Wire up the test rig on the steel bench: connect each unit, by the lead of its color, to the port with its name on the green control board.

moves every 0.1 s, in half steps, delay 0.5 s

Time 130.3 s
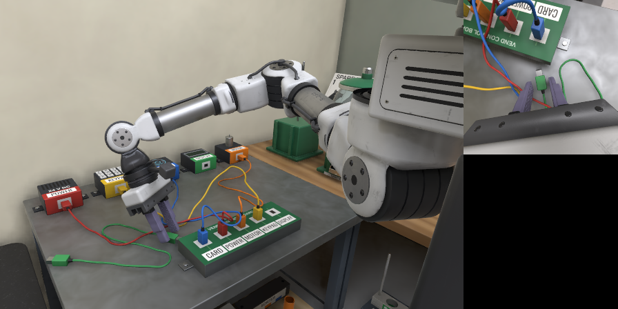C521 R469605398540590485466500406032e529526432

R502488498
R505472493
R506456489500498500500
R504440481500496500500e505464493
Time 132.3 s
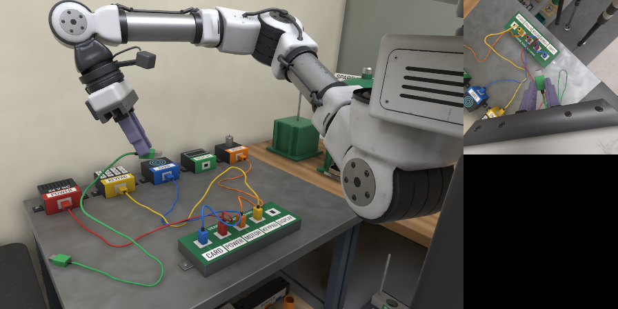C521 R461552390542591505513500401017e521503421

R491502516500490500500
R481504536500476500500e491502498
R465506564500456498500e486496492
R454508588500440500500e486498492
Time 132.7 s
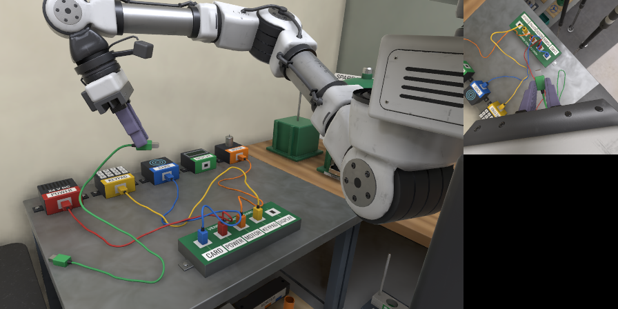C521 R460550391541591507517500401017e520501420

R453512607502428500500e494508501
R463518615502424500500e511514512
R490524616502422500500e544514526
R519532619502424502500e579516540
R541538618502424502500e606518545
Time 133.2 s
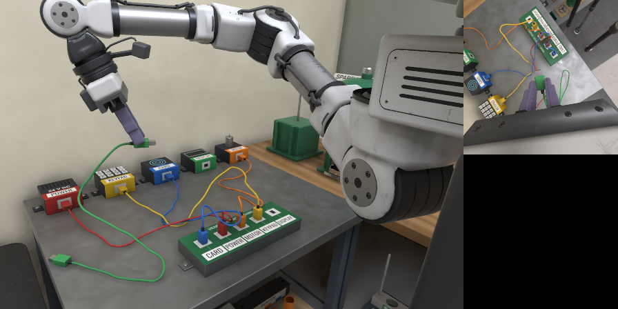C521 R456550398540591514532500405017e519502419

R551540616500424500500e620522540
R556544611500426500500e625528533
R561550604500430500500e627538526
R567558593500436500500e628546520
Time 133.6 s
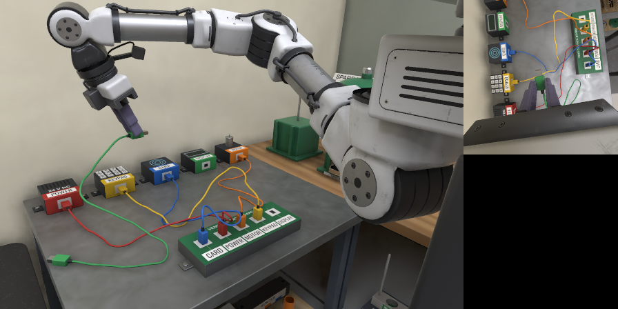C521 R449554420529590532575500434017e521504421

R571568584500440500500e626552510
R574574579500444500500e622556501
R578576575500446500500e617560492
R576576569500448500500e605560486
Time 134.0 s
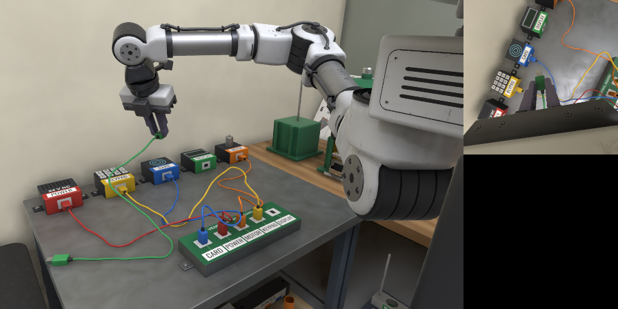C521 R458562443508590543598500481017e544509430

R571576564500450500500e590560483
R557576554500458500500
R541572545500468500500
R519560535500480500500
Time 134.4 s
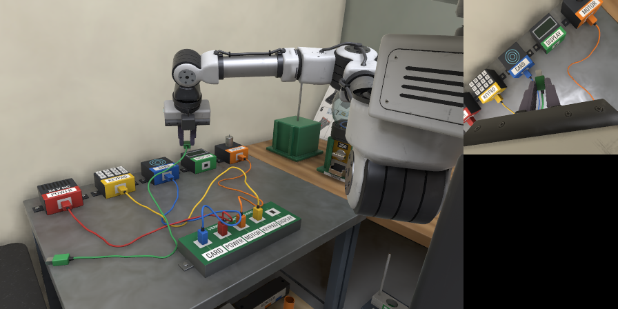C521 R472575461489590542597501524017e569519432

R502546530500490500500
R492532520500496498500
R490518514
R495508507
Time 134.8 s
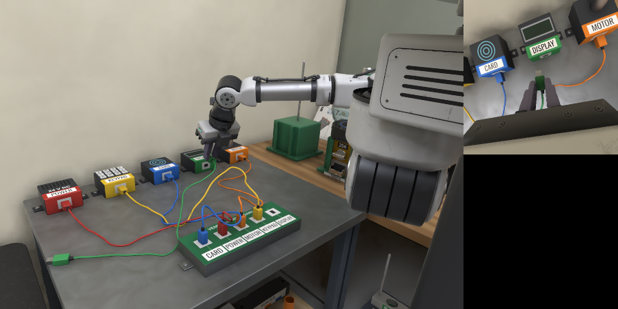C521 R486590475475590536583501555017e588531429

hold
R500500500
hold
hold
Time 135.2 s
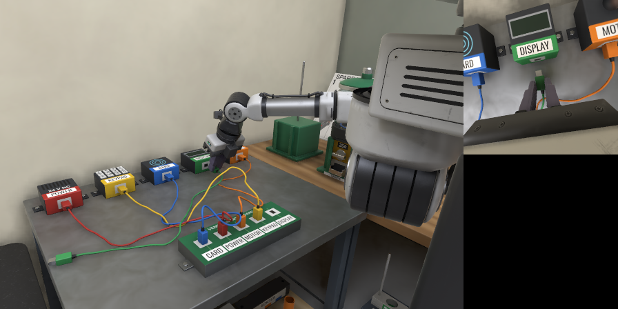C521 R487601481472590533577501563017e589539430

R499498504500500502500
R496498509503500504500
R492498514
R489498516503498504500
R489498516e491500504
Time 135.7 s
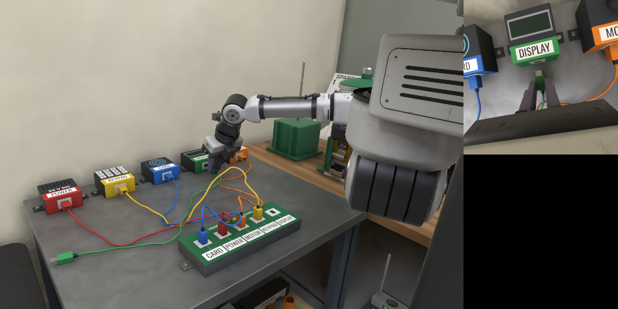C521 R487602482472590533577500563017e588539430

R490500514e489494504
R494500509e489494504
R495500505e497502505
R495502505e498502500
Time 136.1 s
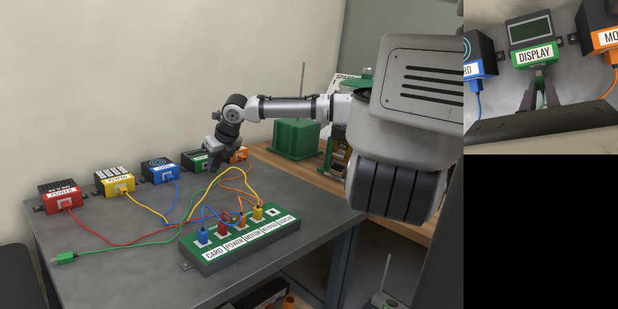C521 R486601484471589534577501563017e588540430

hold
R497502505502500502500
hold
hold
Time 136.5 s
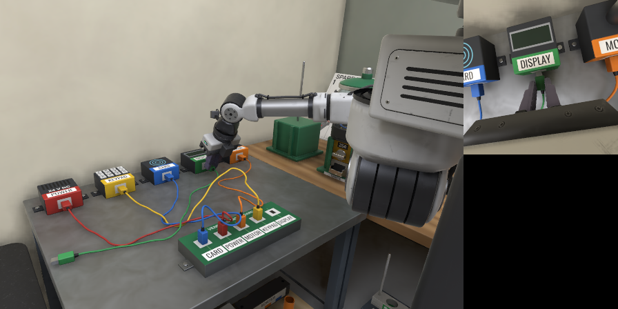C521 R484601486470589535577501564017e586539431

R490502510502500502500
R485502517505500503500
R483502520505500505500
R482502524507500507500
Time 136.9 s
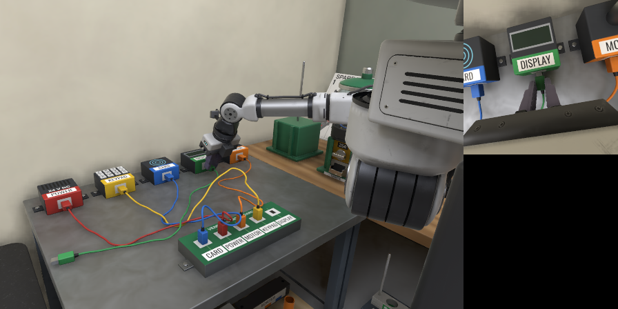C521 R484601486470589535577501564017e585539431

R482502524
hold
R490502512503498504500
R493500507502498502500
R496498503500498500500
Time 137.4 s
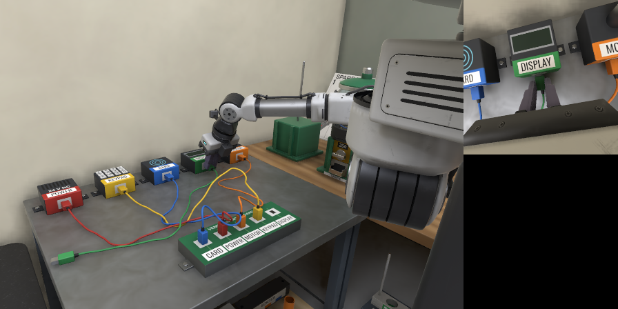C521 R483601487470589535577501564017e584540431

R500498498500500500500
hold
R500498498
hold
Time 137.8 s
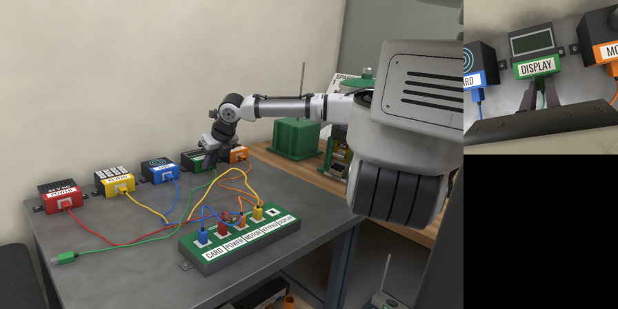C521 R483601488470589535577501564017e584540432

hold
R500498498500498500515
hold
hold
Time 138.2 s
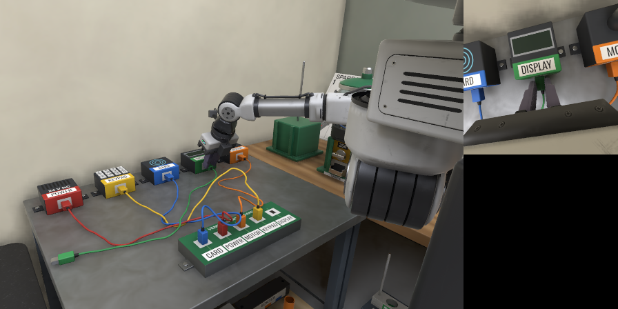C521 R483601488470589535577501564017e584540432

hold
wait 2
R502494500
R505480495
R506458487
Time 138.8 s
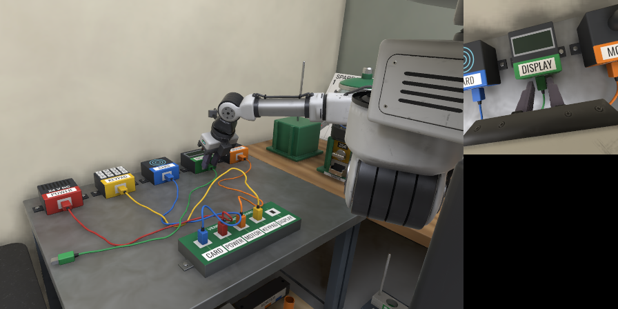C521 R483601487470589535577501564032e584540432

R504432477500498500500e513458491
R496408466498492498500e510444490
R483392454498486498500e498440492
R466396441500482498500
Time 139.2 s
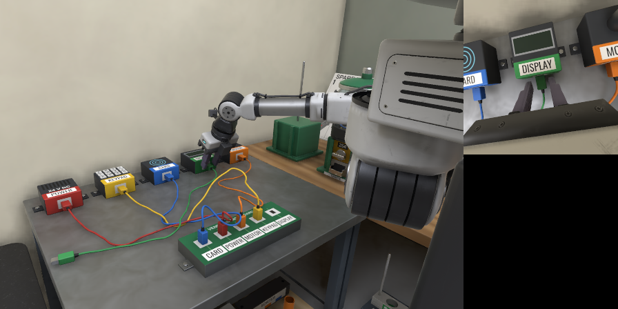C521 R483600487470589535576501564032e584540431

R449412428502478500500
R435432415502474502500e470468504
R420452403502472502500e465474507
R413464397503470504500e457478508
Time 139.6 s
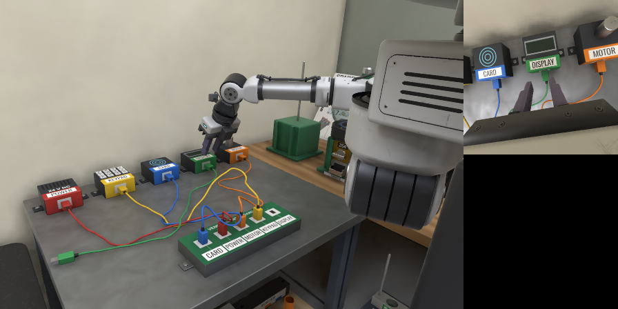C521 R483585482469589533574501567032e586532430

R410470393503468506500e451484509
R414474392503468507500e449490510
R416484390503468507500e447500512
R419496387504468509500e445506513
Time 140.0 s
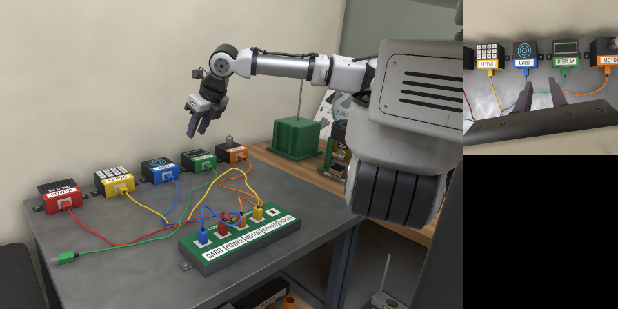C521 R473568466464589529562500578032e583523429

R420506383502466512500e445512513
R422512381502466512500e443518513
R424516380502464512500e435520511
R428522380502464512500e439522510
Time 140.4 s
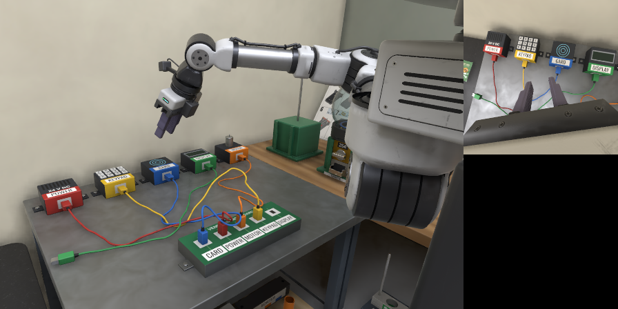C521 R455562444455587523544499590032e573519431

R438530380501464514500e440530507
R451542381501464514500e449540508
R463558383499464515500e454550507
R474566395499466515500
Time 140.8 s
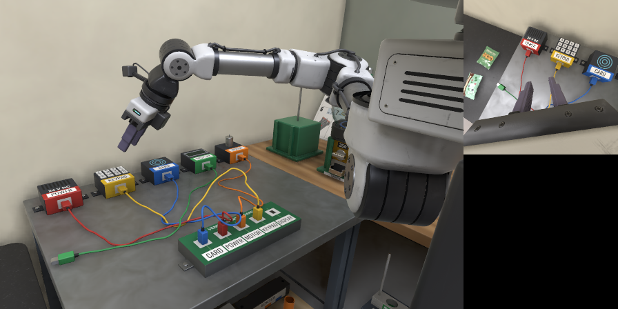C521 R439563420445582512521500598032e562521434

R484568416498472513500
R490556447498480511500
R495540474499488506500
R498524492
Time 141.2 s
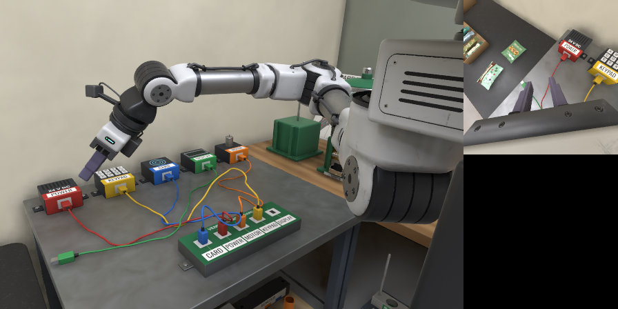C521 R428570395436577498496500600032e549527435

hold
hold
hold
R498510500498498500500
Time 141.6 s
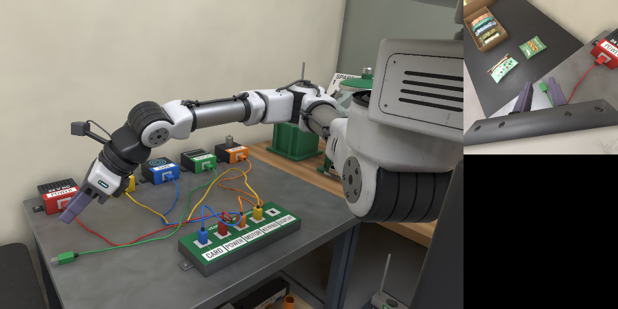C521 R425583380431571485478500598032e543538436

R496522501498496500500
R492542500500494500500
R489554498500492500500
R489562496498490500500
R489560498498492502500
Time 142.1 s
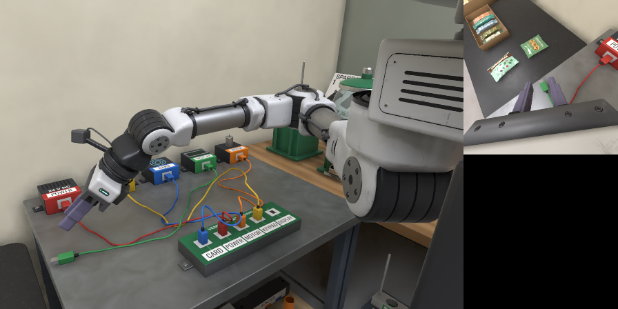C521 R425585379431571484477499597032e543541436

R493550497500494502500
R496538499
R500526498
R500516500
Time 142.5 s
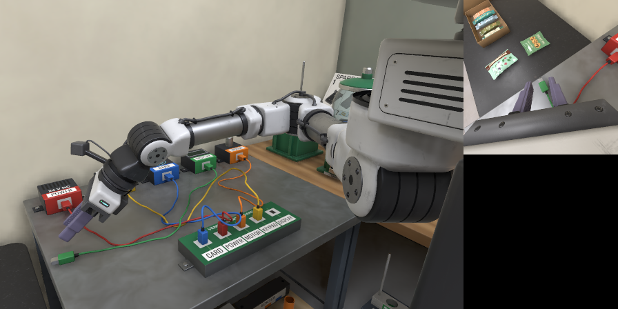C521 R423592379432570481473500596032e542545436

R500508500
hold
hold
hold
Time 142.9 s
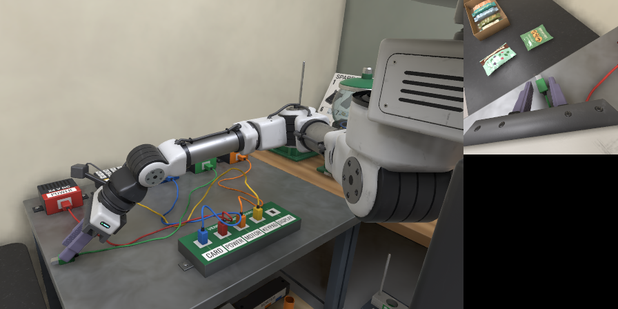C521 R422602378432570477469500595032e541552436

R502498502
R502498502500502498500
R502496502500504498500
hold
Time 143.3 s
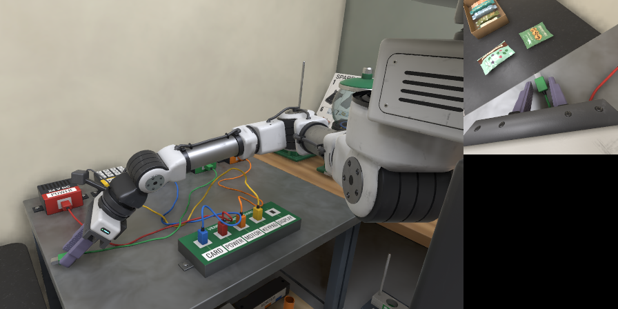C521 R422605378432570478469500595032e541553435

R500498502502502500500
hold
hold
hold
R500500500500500500468
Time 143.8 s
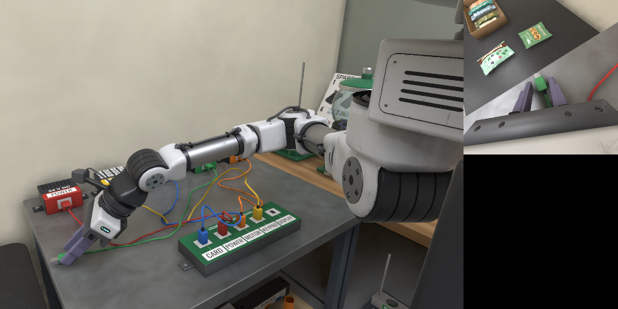C521 R422604378432570479470501596032e541553435

hold
hold
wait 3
R502494500
R503482504
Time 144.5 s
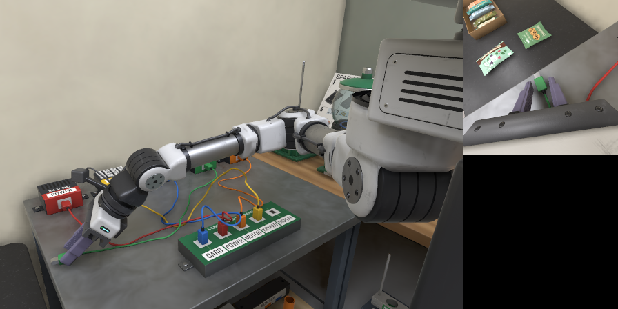C521 R422604379432571480471500596032e541553435

R505458515500504498500
R506434533499510496500
R509416557501518494500
R512410581502526489500e520422500
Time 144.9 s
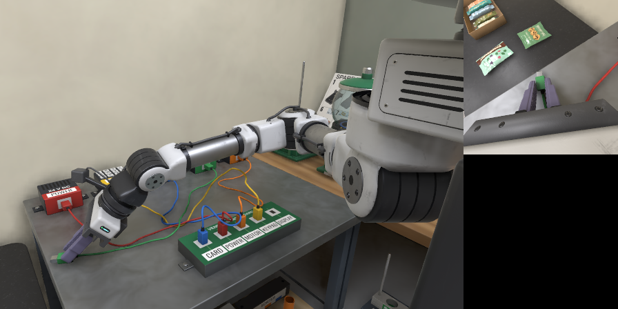C521 R422604379432571480471500596017e541553435

R521416598501536485500e528420499
R533430608501546484500e534424496
R549446615501556482500e535434493
R562460620498564478500e537438491
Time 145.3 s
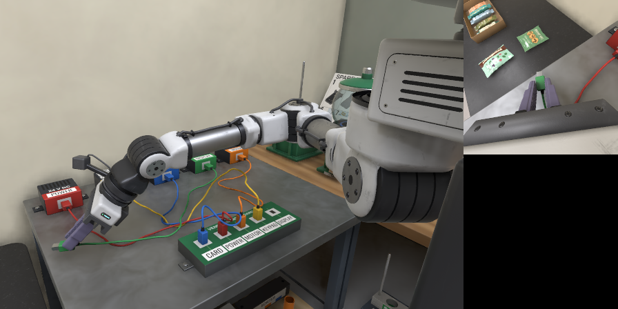C521 R423596382433572482474500597017e542547436

R568468621496568478500e530442488
R571472623492568479500e528446486
R573472616490570480500
R578472609486570478500
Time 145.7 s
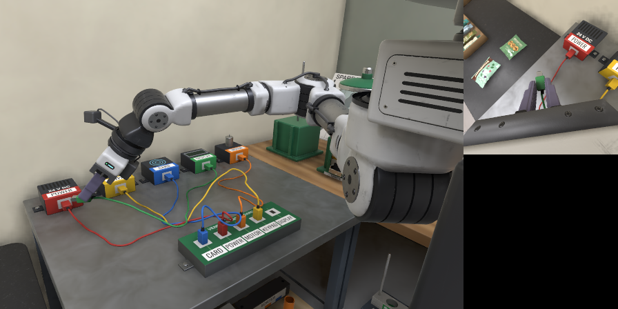C521 R427580401437578498498501600017e548532436

R585476593482572479500e514466489
R592480576475574478500e513482493
R597484561471576479500e518508501
R600486552468574484500e525512501
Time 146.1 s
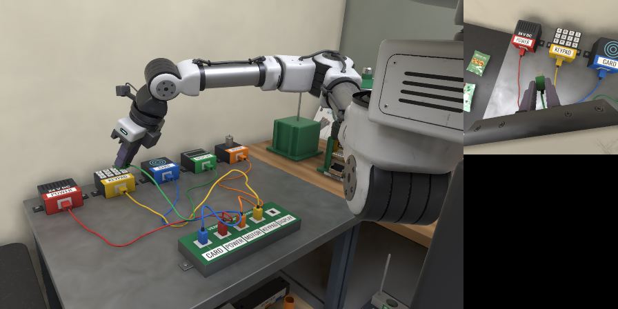C521 R440573426454586521543501590017e555520434

R599488550465574488500e533508500
R599484548464576493500e540504496
R596486534461574497500e550508494
R595488516458572502500e565502487
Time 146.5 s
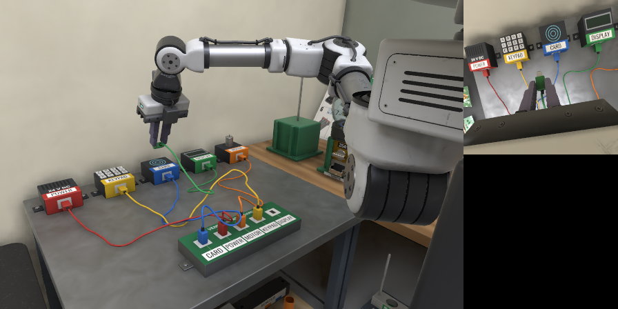C521 R457568446480595526582501557017e559514432

R595488486453568509500e588508481
R597490453449564518500e617526471
R596492428448558524500e640546457
R594494419451554530500e650572442
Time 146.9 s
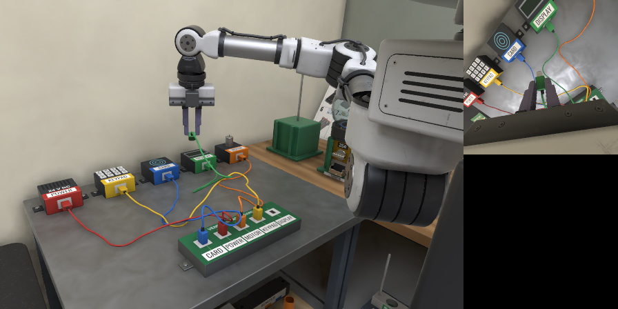C521 R477565457499600507600501507017e566516432

R587500412457548531500
R578508409465538529500
R568520409474526523500e614578407
R558530411481518520500e592566407
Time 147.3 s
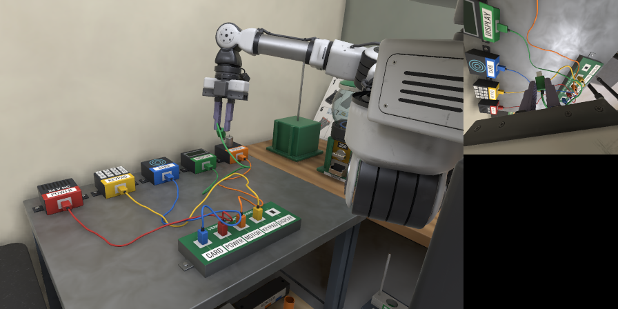C521 R496562455489597477591501459017e583518428

R546540422489512514500
R532550443492506510500
R520562466495502505500e528548456
R511568482e515536473
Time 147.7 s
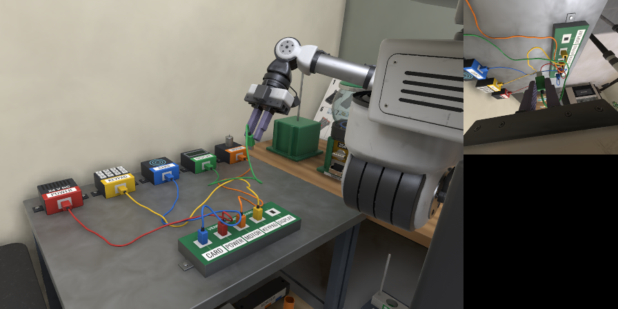C521 R515562438459581458571500430017e613534414

R504570491e509532482
R503568495502500500500e504532487
R504556497e502526489
R502540498
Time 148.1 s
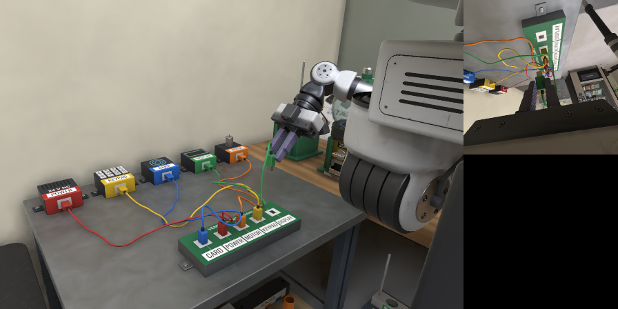C521 R525569423446572456563500423017e628547397

R502524500
hold
hold
hold
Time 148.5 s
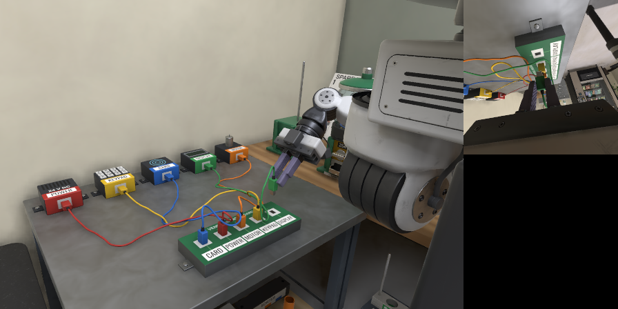C521 R526583420445570455563500423017e630554392

R500504498
R502508498500502498500
R502514498502504498500
R502518498
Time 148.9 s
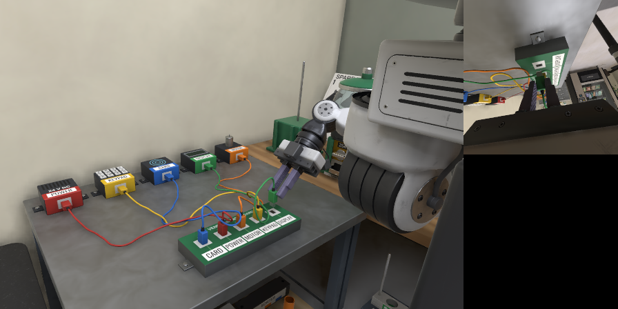C521 R527589420445571455563500423017e631558391

R501518496
R502516498
R500512500
R500510500
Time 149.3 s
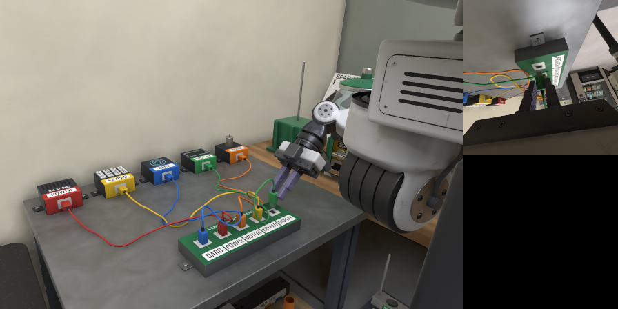C521 R527590420445571456562499422017e631558391

hold
hold
R500506500
hold
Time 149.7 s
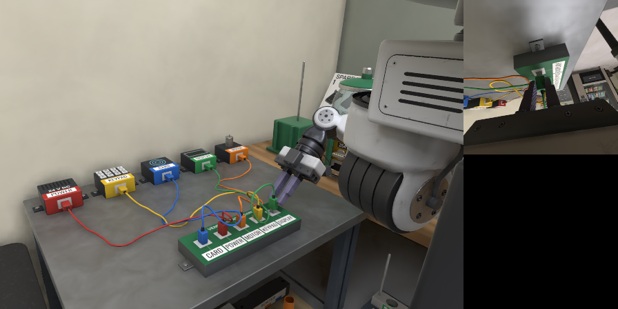C521 R527593419445571457562500421017e631559389

hold
R500510500501500496500e502490502
R498514498
R498520498503500495500
R498526498
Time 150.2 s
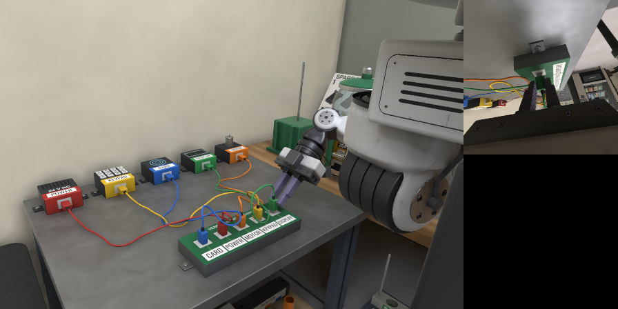C521 R527594419445571457562500421017e631560389

R495530497503500495500
R495534497
R495532497503500493500
R495524497
R496518499501500496500
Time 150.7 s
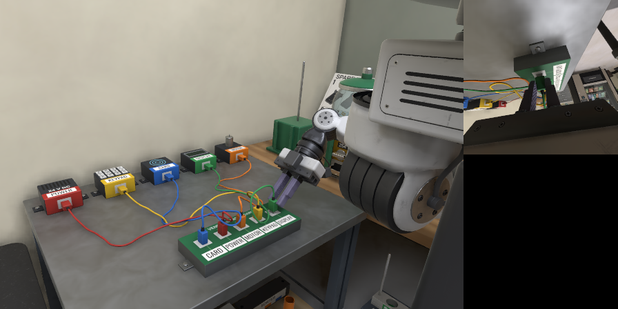C521 R527595419445572457562500421017e631559390

R498510498500500498500
R500504500498500500500
R500498500
R500496500498500500500
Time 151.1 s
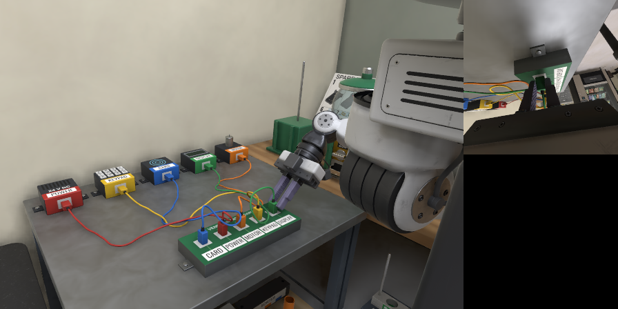C521 R527596419445572458562501421017e631560389

hold
hold
R500496500500500502521
hold
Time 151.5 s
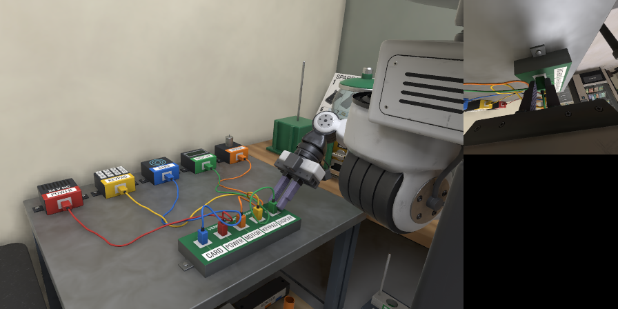C521 R527596419445571457562500421017e631561389

hold
R500496500498500500500
hold
hold
R500500502e500492502
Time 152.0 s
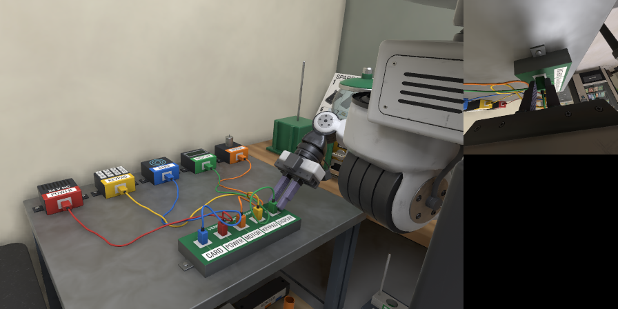C521 R527596419445571457562500421017e631561389

R505492503
R509480506
R517464513
R522448518502500498500
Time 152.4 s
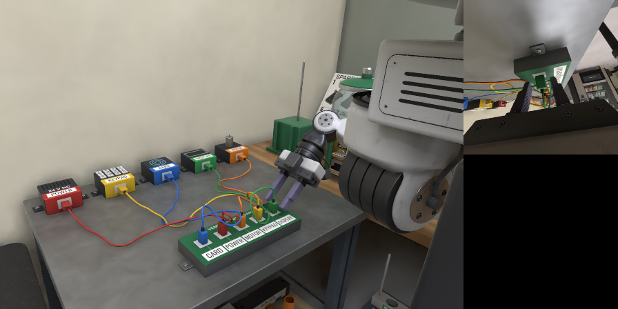C521 R527595419445571456562500421038e631561389

R527432523506500491500e507444505
R527420523513498483500e501420514
R521414526523496471500
R516416528531490461500e478378533
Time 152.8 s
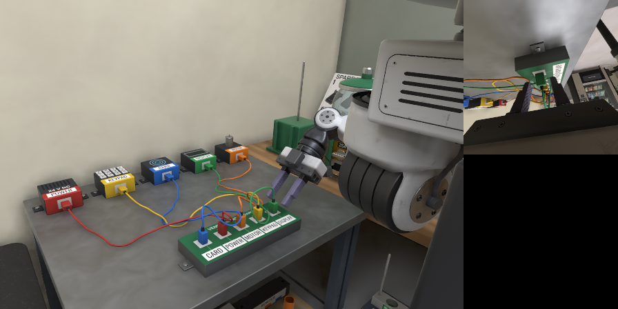C521 R528593420444571456562500421038e632559389

R507426527538484454500e466368535
R501436528543478451500e452372536
R498442531548476452500e445382529
R498444531550474454500e442388517
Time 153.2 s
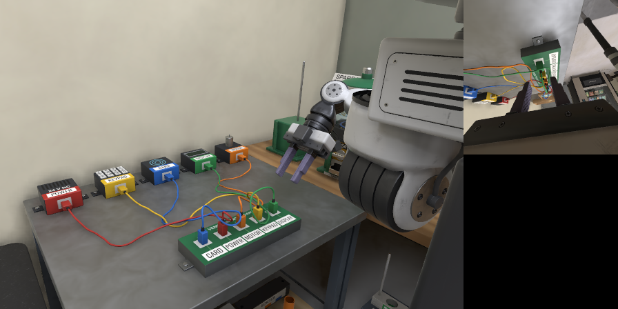C521 R534578425451578461562500422038e632549390

R498444531550476456500e447418518
R496446529547478460500e453462531
R496458523537482470500e467488529
R497474517525488481500e479498520
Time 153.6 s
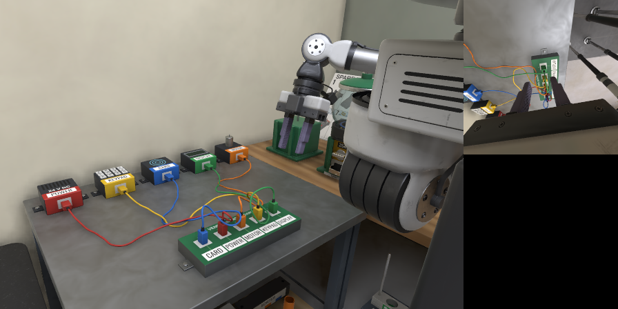C521 R535564431483597483571500430038e626524397

R500486508515494491500e490502510
Re497504505
hold
hold
